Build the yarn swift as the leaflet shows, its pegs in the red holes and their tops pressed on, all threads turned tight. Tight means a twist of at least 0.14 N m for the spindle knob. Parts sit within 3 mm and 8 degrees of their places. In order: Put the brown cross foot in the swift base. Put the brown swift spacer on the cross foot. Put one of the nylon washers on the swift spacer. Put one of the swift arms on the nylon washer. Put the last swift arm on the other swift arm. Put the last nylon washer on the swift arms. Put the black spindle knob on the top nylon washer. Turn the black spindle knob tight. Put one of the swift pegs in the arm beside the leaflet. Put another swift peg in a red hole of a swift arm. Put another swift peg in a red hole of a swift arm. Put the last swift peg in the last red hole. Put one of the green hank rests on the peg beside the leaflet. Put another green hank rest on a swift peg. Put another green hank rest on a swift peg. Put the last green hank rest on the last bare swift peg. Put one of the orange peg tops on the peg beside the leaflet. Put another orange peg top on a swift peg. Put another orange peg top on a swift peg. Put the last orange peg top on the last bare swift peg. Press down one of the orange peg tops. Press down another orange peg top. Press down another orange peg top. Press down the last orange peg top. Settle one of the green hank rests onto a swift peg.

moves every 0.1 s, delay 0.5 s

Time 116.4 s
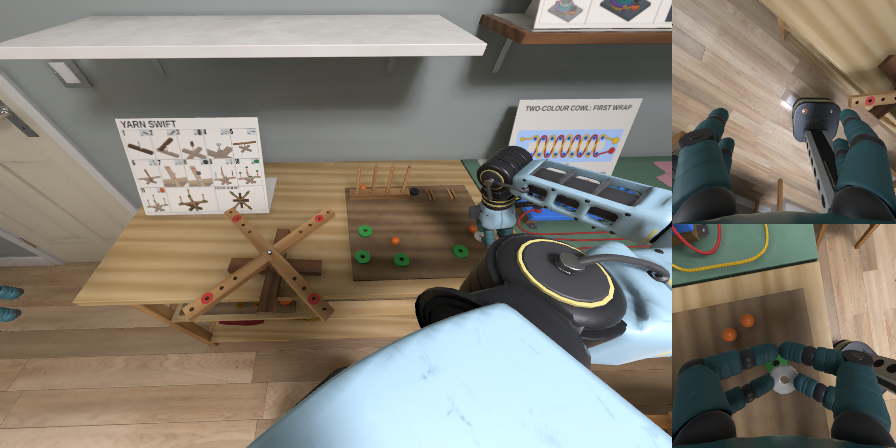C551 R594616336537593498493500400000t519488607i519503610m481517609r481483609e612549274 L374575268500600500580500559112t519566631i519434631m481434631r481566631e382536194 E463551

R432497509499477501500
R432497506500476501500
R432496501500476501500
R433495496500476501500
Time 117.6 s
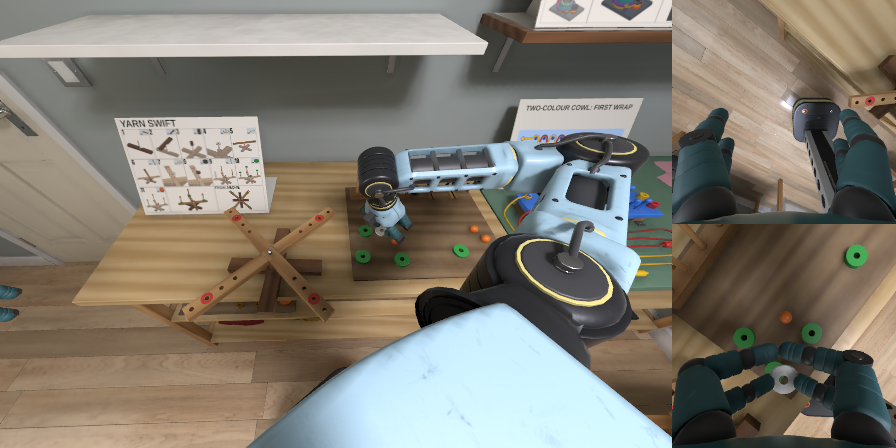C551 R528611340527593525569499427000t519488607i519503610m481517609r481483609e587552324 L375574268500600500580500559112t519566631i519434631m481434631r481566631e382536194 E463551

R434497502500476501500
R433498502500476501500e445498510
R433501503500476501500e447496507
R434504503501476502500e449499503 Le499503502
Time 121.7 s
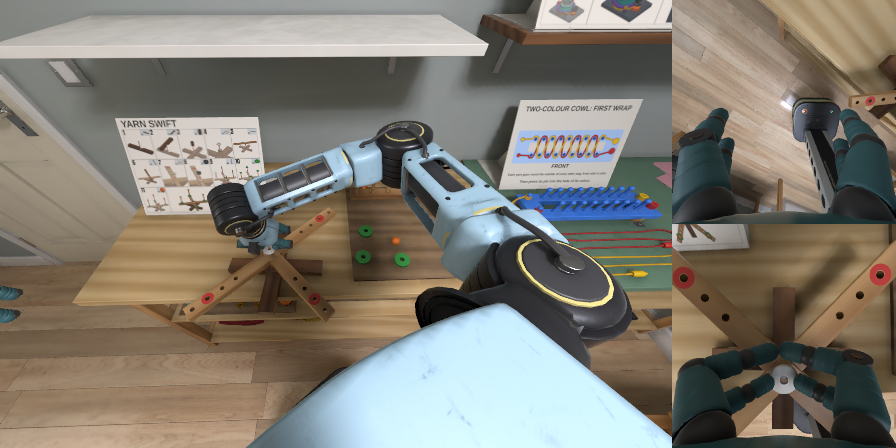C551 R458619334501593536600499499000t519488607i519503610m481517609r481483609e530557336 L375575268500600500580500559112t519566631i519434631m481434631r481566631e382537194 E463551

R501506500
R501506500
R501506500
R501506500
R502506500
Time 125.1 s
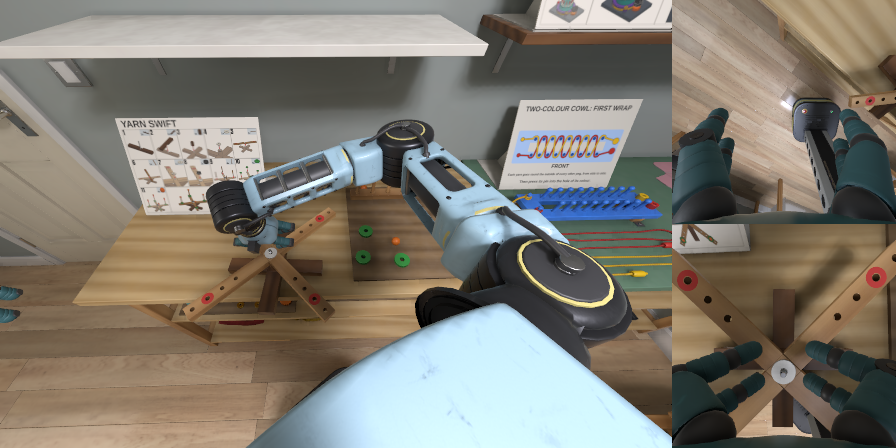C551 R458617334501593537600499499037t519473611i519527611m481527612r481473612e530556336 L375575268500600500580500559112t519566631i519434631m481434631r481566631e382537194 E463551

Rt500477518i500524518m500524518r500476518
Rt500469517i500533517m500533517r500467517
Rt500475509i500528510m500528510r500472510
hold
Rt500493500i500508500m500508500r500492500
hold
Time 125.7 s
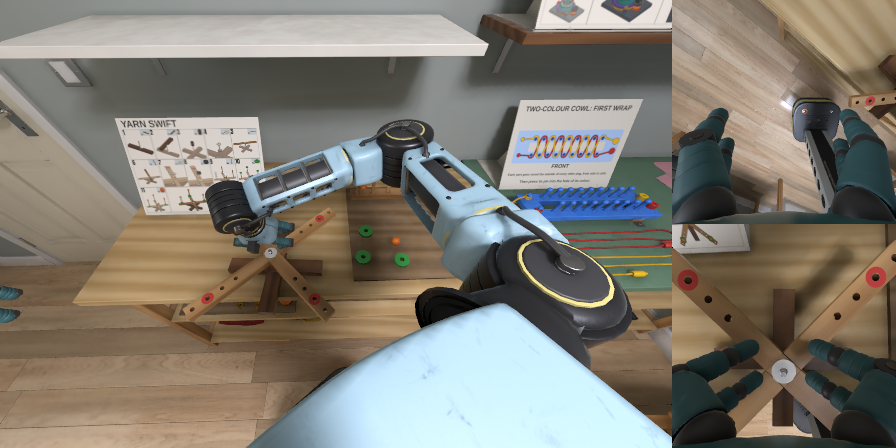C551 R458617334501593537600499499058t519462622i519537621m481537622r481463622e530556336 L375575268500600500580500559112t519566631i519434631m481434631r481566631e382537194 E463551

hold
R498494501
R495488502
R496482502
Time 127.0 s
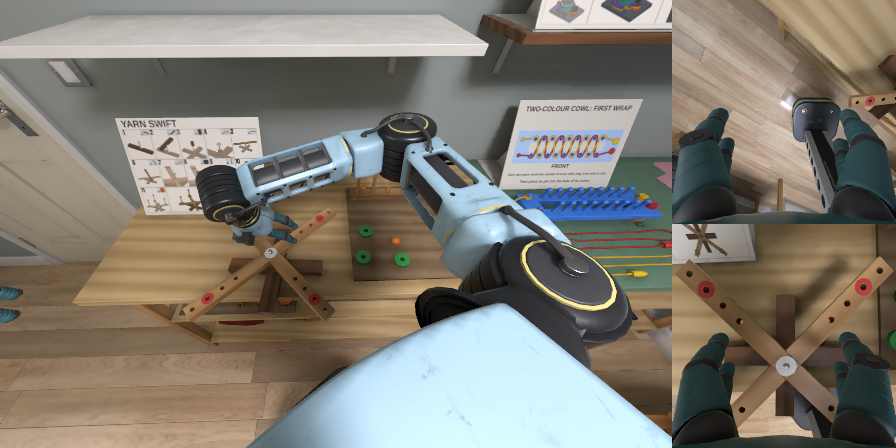C551 R457609334501593537600500499112t519434631i519566631m481566631r481434631e530553337 L375575268500600500580500559112t519566631i519434631m481434631r481566631e382537194 E463551

hold
B499497500
B495489500
B490477500
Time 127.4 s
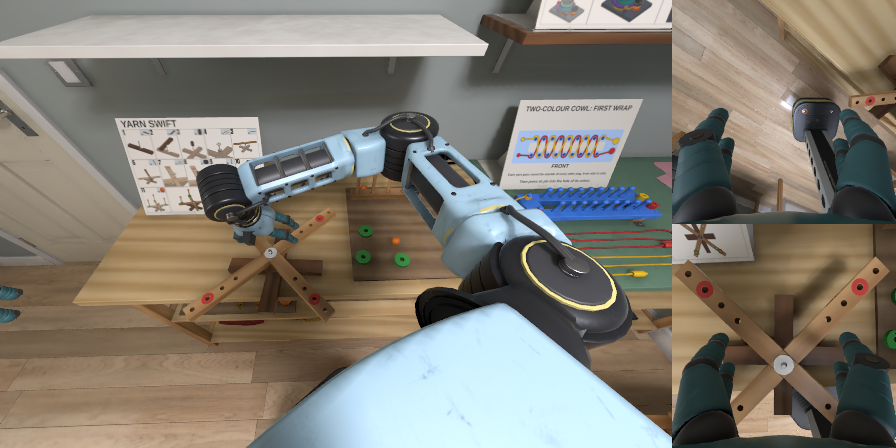C551 R458610334501593537600499499112t519434631i519566631m481566631r481434631e530553337 L375575268500600500580500559112t519566631i519434631m481434631r481566631e382537194 E463551

B484466500
B480456499
B477449499
B475444499
B474443500
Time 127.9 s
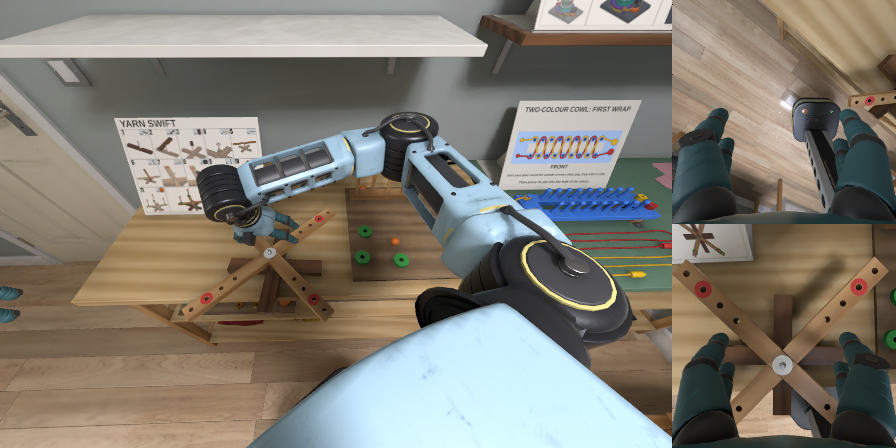C551 R459610334502593537600499499112t519434631i519566631m481566631r481434631e533553337 L376576268501600500580499559112t519566631i519434631m481434631r481566631e385537194 E463551

B474444500
B476447499
B479453499
B483461500
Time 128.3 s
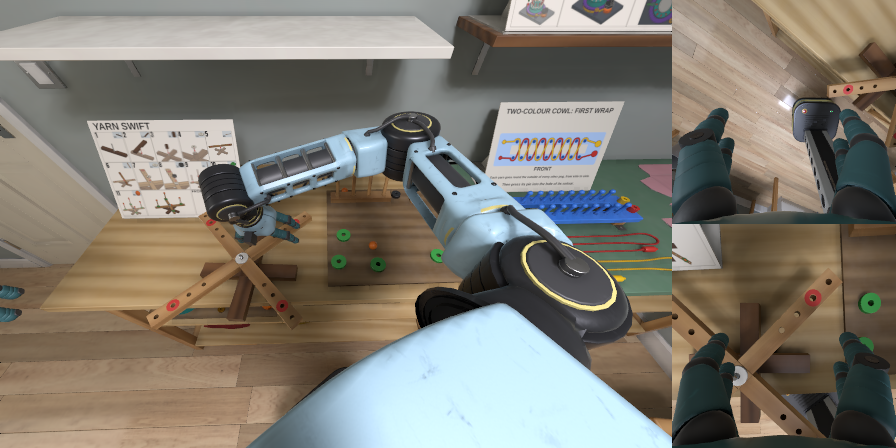C551 R458610334501593537600499499112t519434631i519566631m481566631r481434631e530553337 L375575268500600500581500559112t519566631i519434631m481434631r481566631e382537194 E463551

B487471500
B492483500
hold
hold
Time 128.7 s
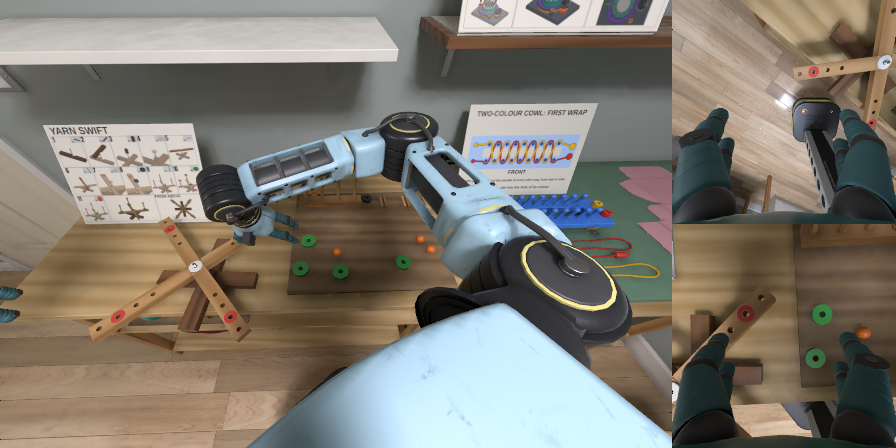C551 R457610334501593537600500499112t519434631i519566631m481566631r481434631e532553337 L375575268500600500580500559112t519566631i519434631m481434631r481566631e384537194 E463551

hold
hold
hold
hold
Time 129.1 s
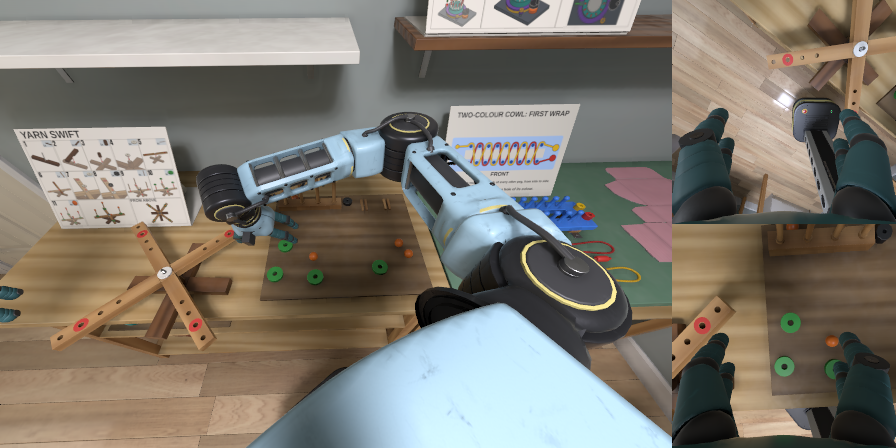C551 R457610334501593537600500499112t519434631i519566631m481566631r481434631e528553336 L374574268500600500580500559112t519566631i519434631m481434631r481566631e380537193 E463551

E513496
E538490
E561485
E567484
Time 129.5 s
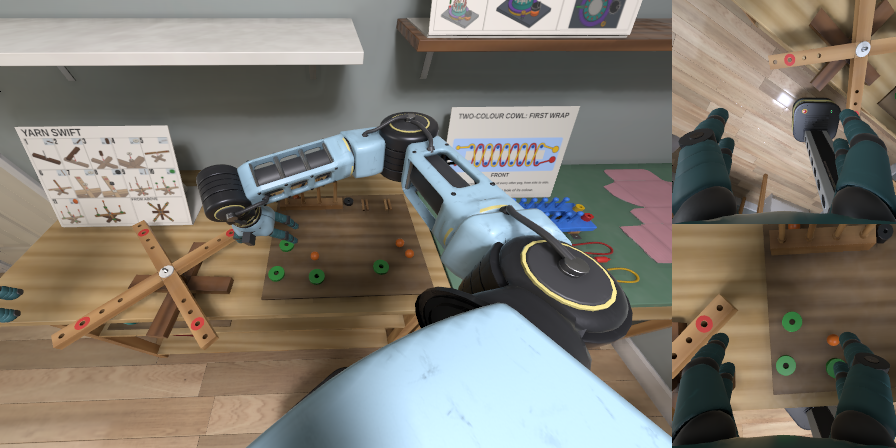C551 R458610334501593537600499499112t519434631i519566631m481566631r481434631e531553337 L375575268500600500580500559112t519566631i519434631m481434631r481566631e383537194 E463551

E551488
hold
hold
hold
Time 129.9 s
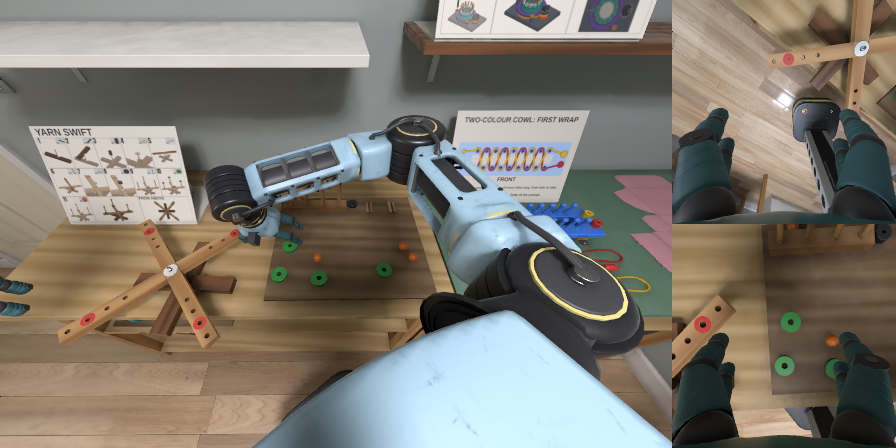C549 R466610337504593537600499490112t519434631i519566631m481566631r481434631e539554333 L378575278500600500585500552112t519566631i519434631m481434631r481566631e379538203 E468549

hold
hold
hold
R510500503500499500500t500503500i500496500m500496500r500504500 L493499494
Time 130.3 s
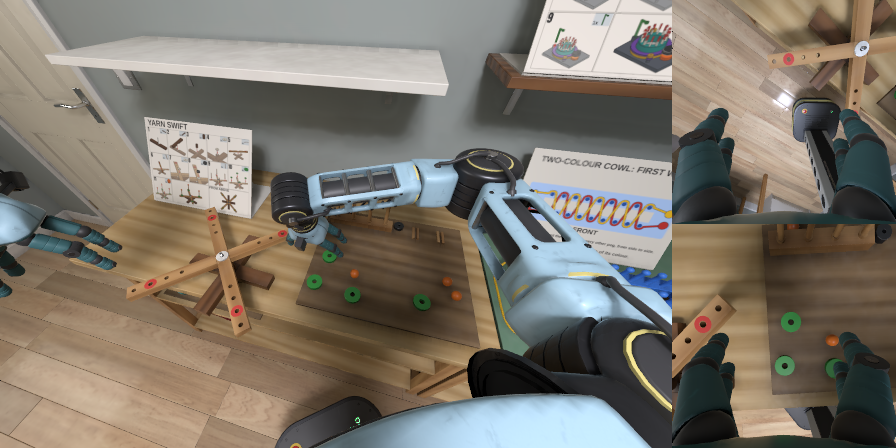C547 R489611341512593535595499470112t519434631i519566631m481566631r481434631e559555322 L391576301500600500594500534112t519566631i519434631m481434631r481566631e376539228 E480547

R519500507501497500500t500512500i500488500m500488500r500512500 L483499489
R531500509502492500500i500488500 L472499482
R539499509503487499500t500510500i500489500m500489500r500511500 L465499478
R546499507504483499500t500510500i500489500m500490500r500510500 L460499475
R550500505505480499500t500511500i500489500m500489500r500511500 L458499474
R552500503506478500500t500510500i500489500m500489500r500510500 L457499474
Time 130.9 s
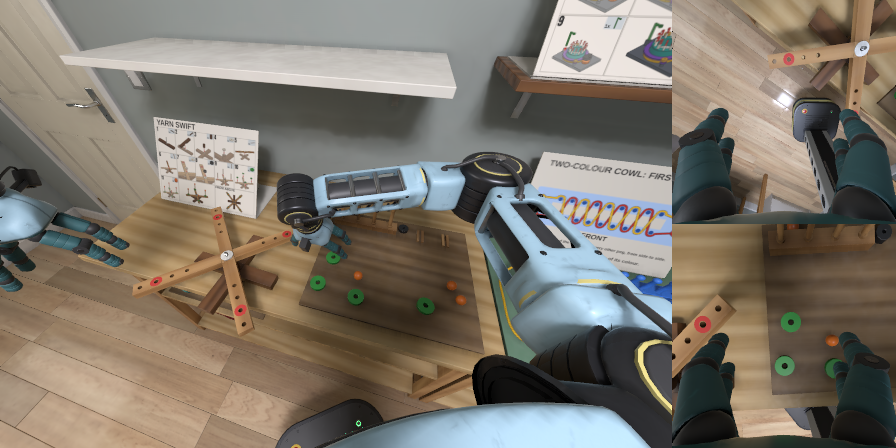C546 R491611341512593535595499470111t519436632i519564631m481564631r481436631e563554321 L390576301500600500594500533112t519566631i519434631m481434631r481566631e376539227 E481546

R553500501506478500500t500510500i500489500m500490500r500510500 L458499474
R553500501506478500500t500511500i500489500m500489500r500510500 L458499474
R553500502505478500500t500511500i500489500m500489500r500511500 L458500474
R551500507505478501500t500505499i500495499m500490499r500510499 L457500475
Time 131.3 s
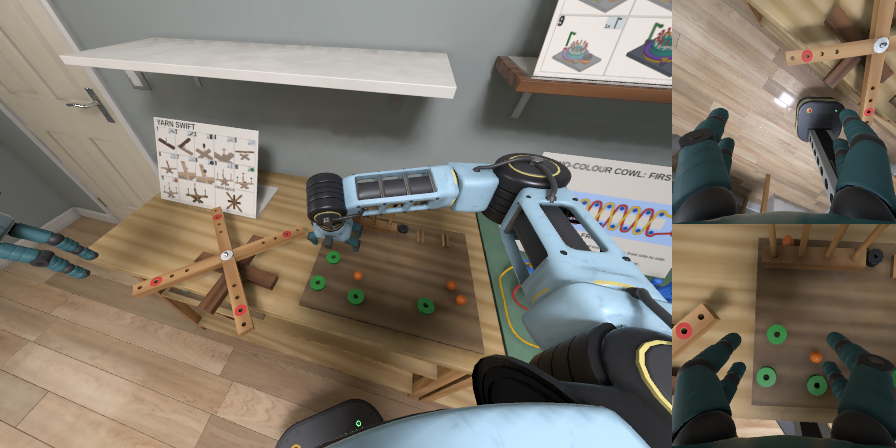C546 R504611345506591540599500485082t519451632i519549631m481550632r481450632e579554317 L378576294501600500594499533112t519566631i519434631m481434631r481566631e374542219 E481546

R550500512505478501500t500504499i500495499m500495499r500505499 L458500475
R546500520506477502500i500498499 L464499479
R543500528506477502500t500507499i500491499m500492499r500507499 L473499483
R538499535506477502500t500500501i500500501m500499500r500501500 L484499490
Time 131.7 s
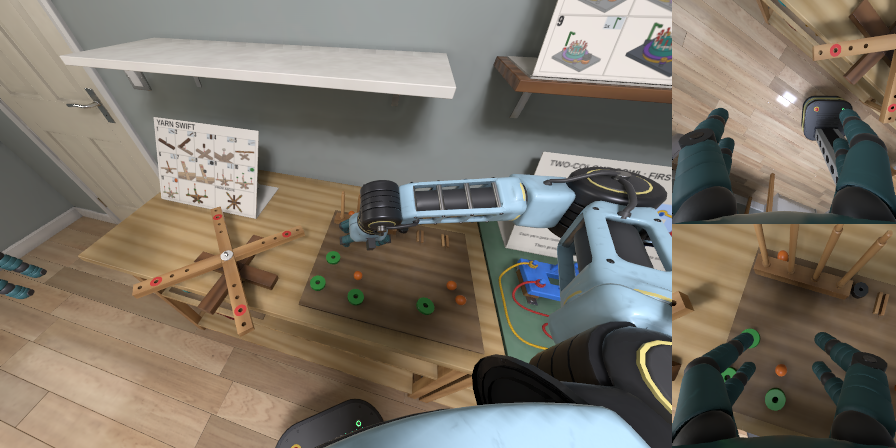C546 R521611346495588547599500511056t519464632i519537631m481538632r481462632e601554303 L363576286501600500594499533112t519566631i519434631m481434631r481566631e374544213 E481546

R534499539505478503500t500505499i500491499m500491499r500510499
R530501543505478503500t500498501i500502501m500502501r500499501
R527503545505478504500
R524509545506477504500
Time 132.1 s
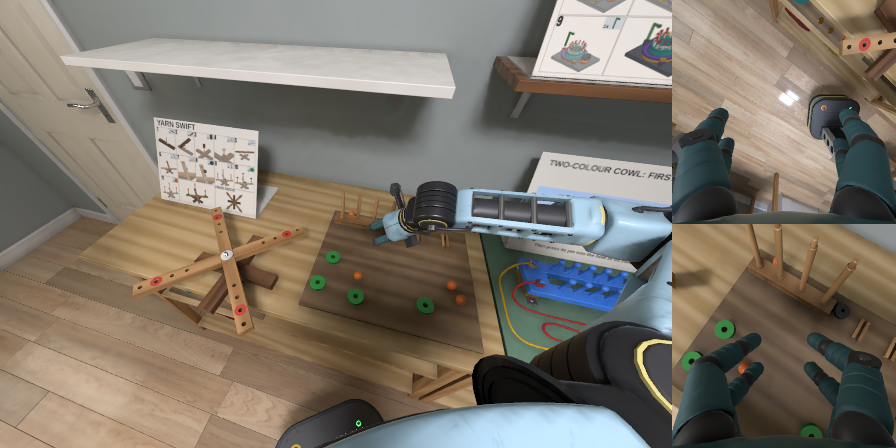C546 R537611351481585548593500537045t519470631i519531631m481531631r481469631e614553286 L349576279501600500594499533112t519566631i519434631m481434631r481566631e374545210 E481546

R522515543506478504500t500499500i500502500r500498500
R518523536505479504500m500501500
R514530528505482504500
R509534518504486503500
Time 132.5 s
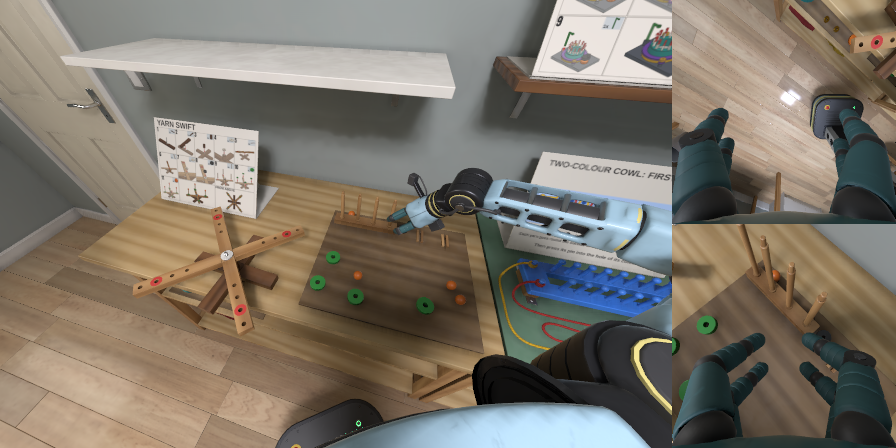C546 R547612364465582545580501560038t519472631i519527631m481526631r481474631e616553283 L346576277500600500594500533112t519566631i519434631m481434631r481566631e374546210 E481546

R505534510503491502500
R502528503e491506512
R501520500
R500511499
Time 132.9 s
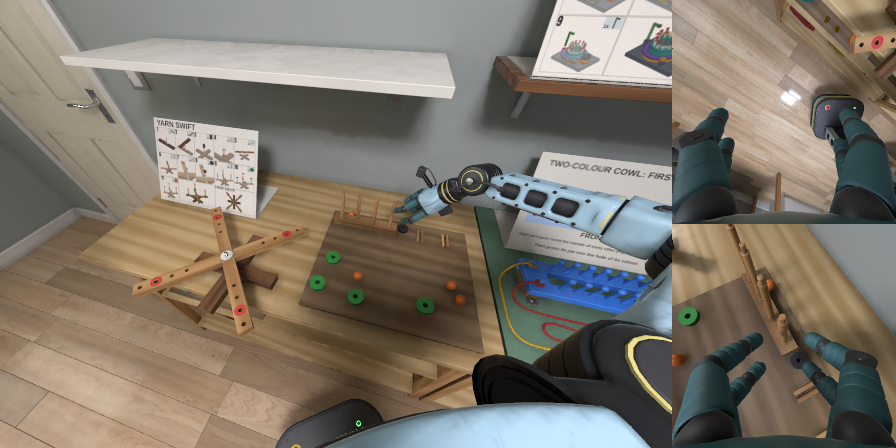C546 R554617378451578539563501578042t519471631i519529631m481529631r481471631e612555290 L346576277500600500594500533112t519566631i519434631m481434631r481566631e374546210 E481546

hold
hold
hold
hold
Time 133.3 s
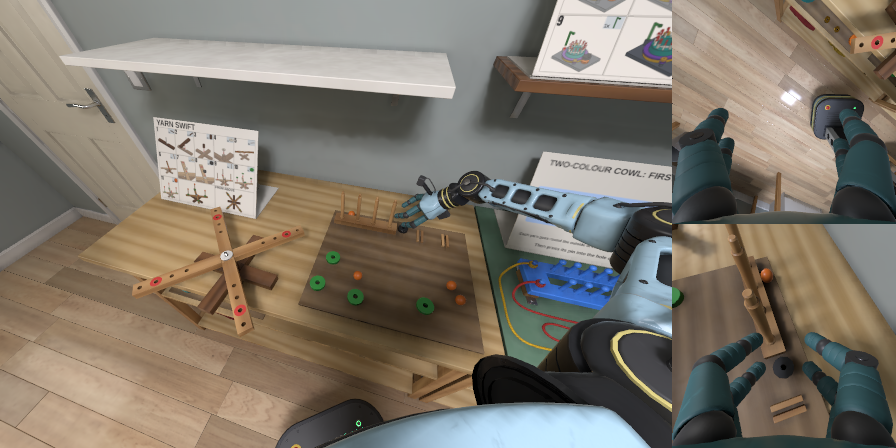C546 R556628381445575535554500584042t519471631i519529631m481529631r481471631e608558294 L346576277500600500594500533112t519566631i519434631m481434631r481566631e374545209 E481546

hold
hold
hold
R499499499
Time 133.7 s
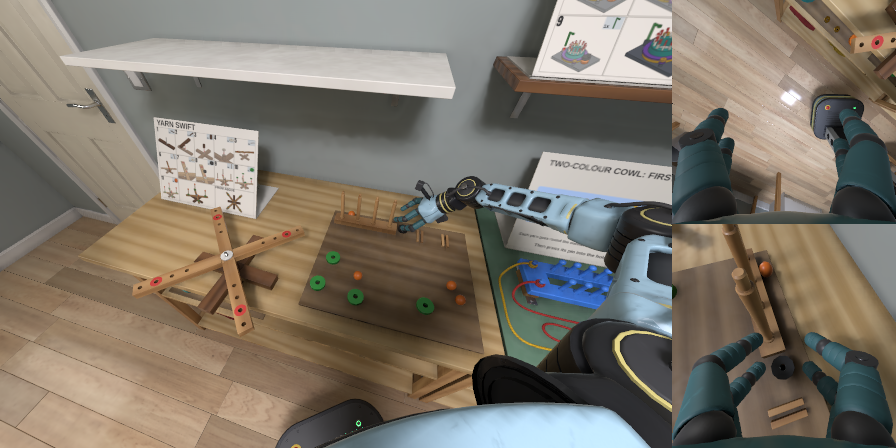C546 R555630381445575536554500584042t519471631i519529631m481529631r481471631e608558295 L346576277500600500594500533112t519566631i519434631m481434631r481566631e374546210 E481546

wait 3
R499509498
R498517498499500499500
R499522498
R500520499
R500514499
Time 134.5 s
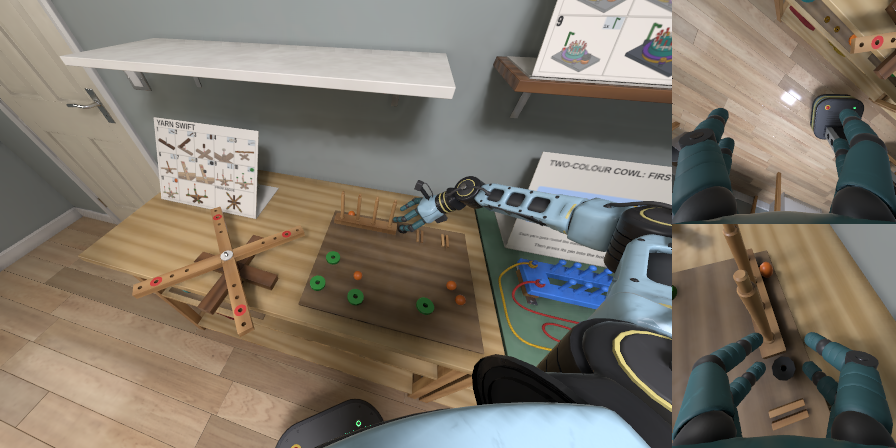C546 R555630381445575536554500584042t519471631i519529631m481529631r481471631e608558295 L346576277500600500594500533112t519566631i519434631m481434631r481566631e374546210 E481546

hold
hold
hold
Rm500492500r500508500
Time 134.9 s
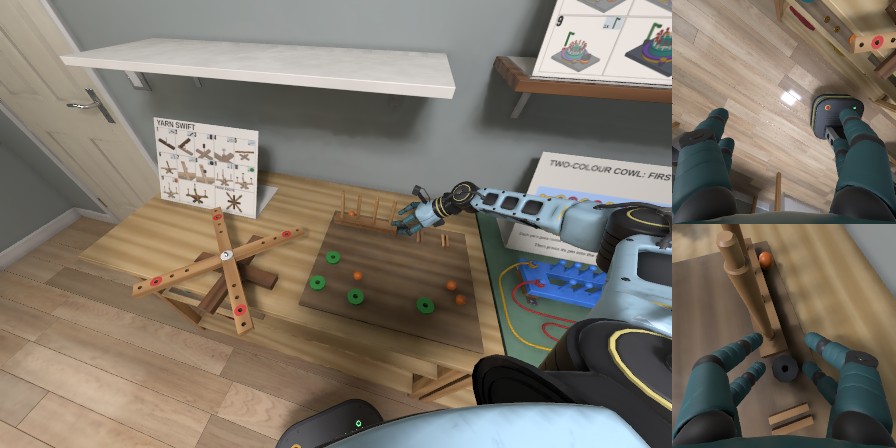C546 R555636381445576535554500584043t519471631i519529631m481529631r481471631e606560297 L346576277500600500594500533112t519566631i519434631m481434631r481566631e374546210 E481546

Rm500489500r500510500
Rm500489500r500510500
Rr500507500
Rm500489498r500511499
Rm500487497
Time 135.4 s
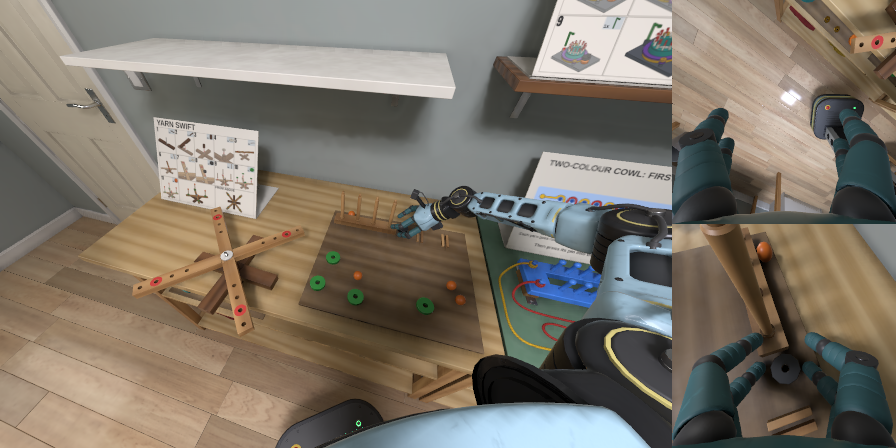C546 R555638381446576535554500584043t519471631i519529631m481529631r481471631e606561297 L346576277500600500594500533112t519566631i519434631m481434631r481566631e374546210 E481546

Rm500485496r500511498
Rm500484495
hold
hold
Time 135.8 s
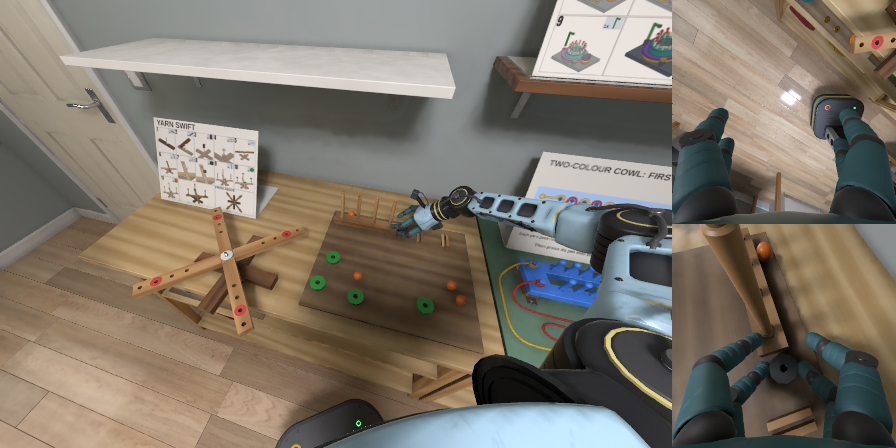C546 R555638381446576535554500584043t519471631i519529631m481522632r481477632e606561297 L346576277500600500594500533112t519566631i519434631m481434631r481566631e374546210 E481546

R500493499
R500484499
R501472500
R501462499
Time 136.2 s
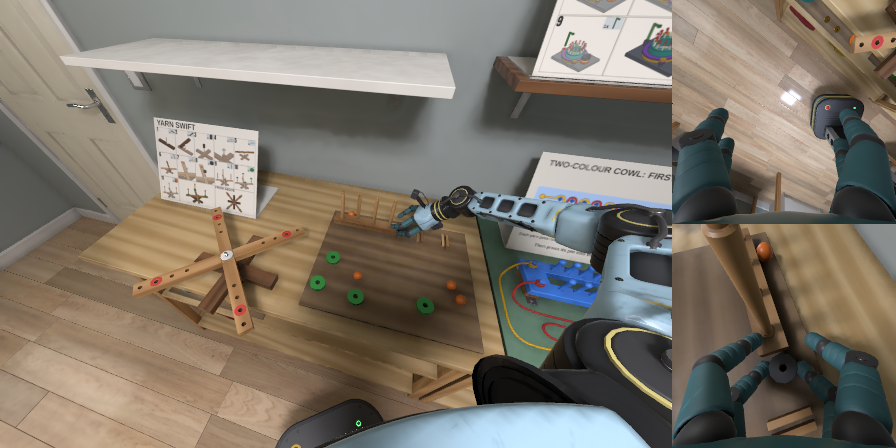C546 R555638381446576535554500584043t519471631i519529631m481520632r481477633e606561297 L346576277500600500594500533112t519566631i519434631m481434631r481566631e374546210 E481546

R499449498500498501500
R496439496500497501500
R488434490500495500500
R479435484500494500500 L500500499
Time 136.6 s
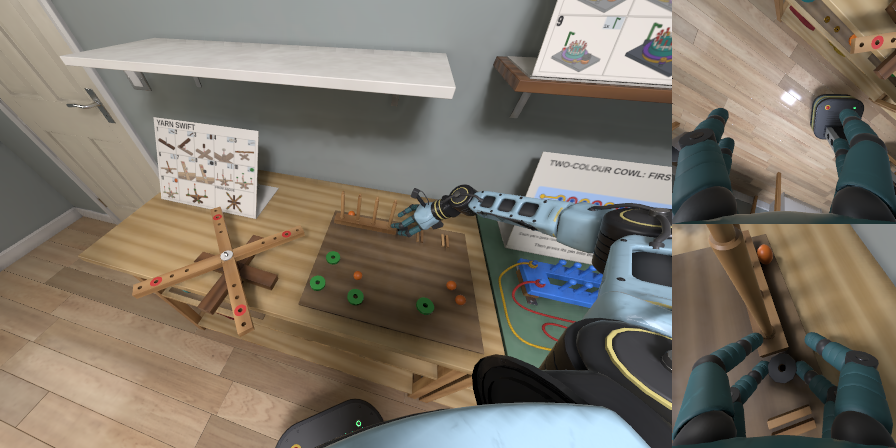C546 R554635381446576535554500584043t519471631i519529631m481519632r481476633e607559296 L346576277500600500594500533112t519566631i519434631m481434631r481566631e374546209 E481546

R468444475500493500500
R459456468500492500500
R451469462500492500500
R446480458500492501500
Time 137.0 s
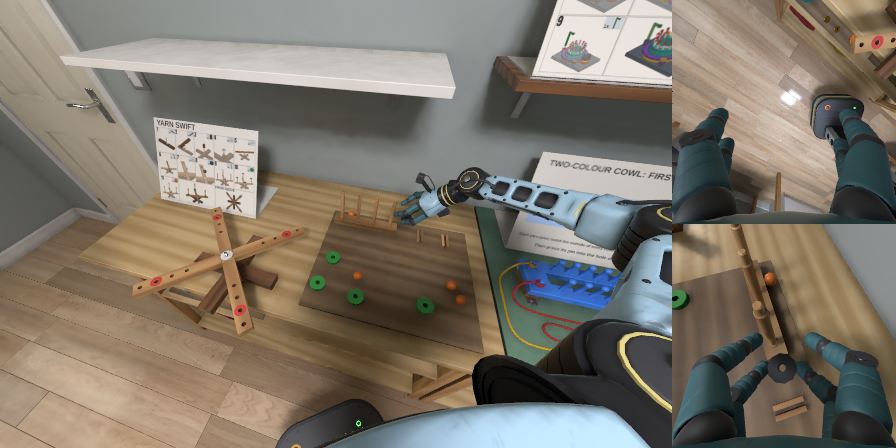C546 R553615380444576534552500585043t519471631i519530631m481519632r481476633e610555292 L346576277500600500594500533112t519566631i519434631m481434631r481566631e374546210 E481546

R443491456499492501500
R441497456499491501500e493497511 Le501500501
R439501459499491501500e488496518
R438502461500492501500
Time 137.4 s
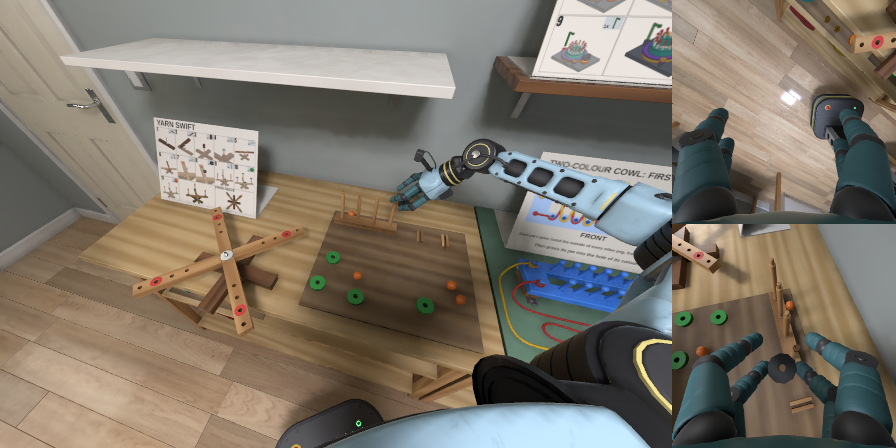C546 R543600372443576530546500589043t519471631i519530631m481519632r481476633e612553289 L346576277500600500594500533112t519566631i519434631m481434631r481566631e374546210 E481546

R436503465500492500500
R435504468500492500500
R433504473500492501500
R432503478500492501500e456495539
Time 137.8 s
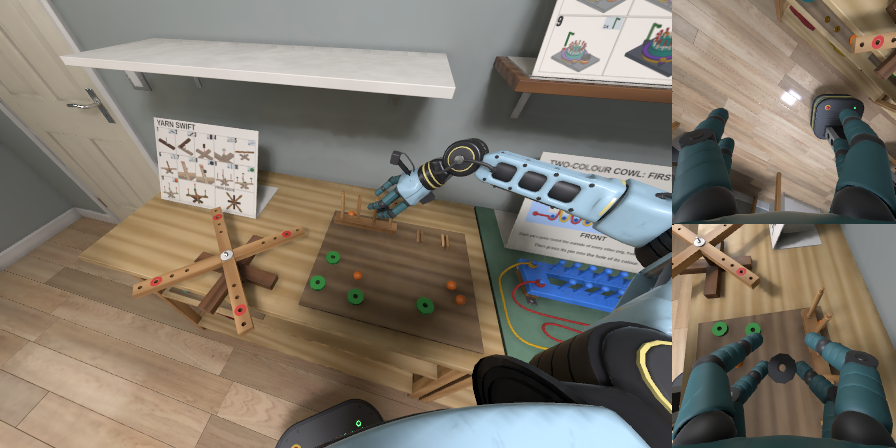C546 R524597358440576525538500593043t519471631i519530631m481519632r481476633e611552292 L346576277500600500594500533112t519566631i519434631m481434631r481566631e374545210 E481546

R430503483500492501500
R429503487500492501500
R428503491500492501500
R428503495500493501500
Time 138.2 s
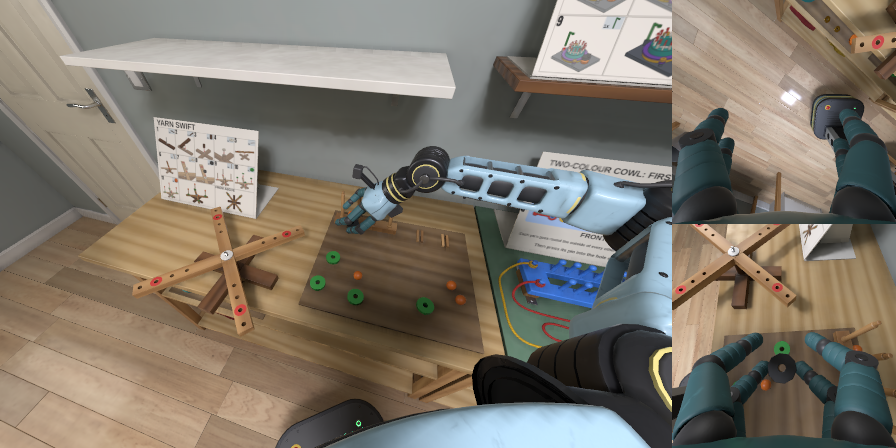C546 R502598347439577519529500596043t519471631i519530631m481519632r481476633e602551302 L346576277500600500594500533112t519566631i519434631m481434631r481566631e374545210 E481546

R428503498501493501500
R429505500501493501500
R429508501501493501500
R431512501500493501500
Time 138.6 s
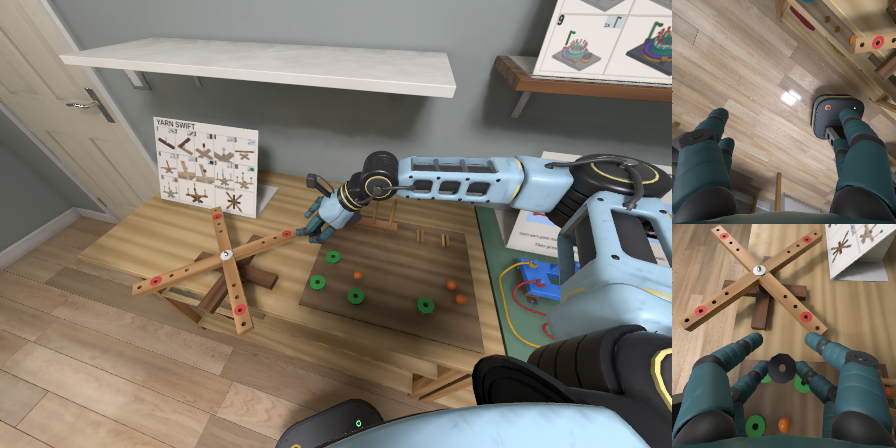C546 R478599342437576513520500598043t519471631i519530631m481519632r481476633e584549315 L346576277500600500594500533112t519566631i519434631m481434631r481566631e374545210 E481546

R440517501501494501500
R453522501501496501500
R471523501e465513495
R485521500e479511496
